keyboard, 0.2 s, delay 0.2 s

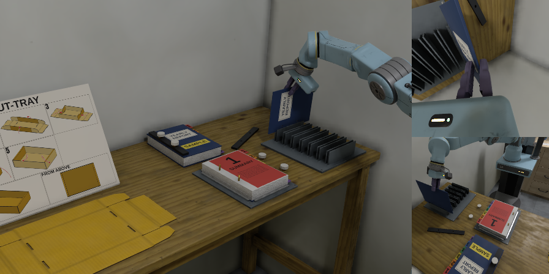R 291 538 1617, -33 86 38, -56 -51 66, 12. Base. Camera 1531, 1 41 91, 100 -3 0

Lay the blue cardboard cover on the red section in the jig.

> d13 r3 s15 k4 l4 x12
